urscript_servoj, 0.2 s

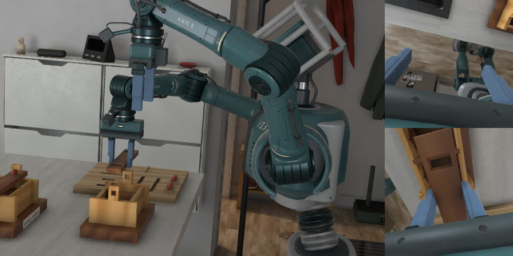R joints 106 11 -95 75 -74 93 -26, 497 -11 1073, 0 0 -100, 100 0 0, 39. L joints -12 138 38 83 137 -109 22, 378 335 1313, 0 0 -100, 0 -100 0, 110. Torso joints 404. Base. Camera 124 1651 1545, 11 -97 -21, -99 -12 7
servoj([1.8495, 0.1973, -1.6523, 1.3094, -1.2992, 1.6196, -0.4603]) # right
rq_move(165) # right
servoj([-0.2078, 2.4036, 0.6553, 1.4415, 2.3848, -1.9048, 0.3921]) # left
rq_move(0) # left
set_torso([0.404])
set_base([0.000, 0.000, 0.0000])

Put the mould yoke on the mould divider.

servoj([1.8424, 0.0635, -1.6419, 1.2255, -1.2975, 1.6117, -0.4054]) # right
rq_move(252) # right
set_base([0.000, 0.000, -0.0001])
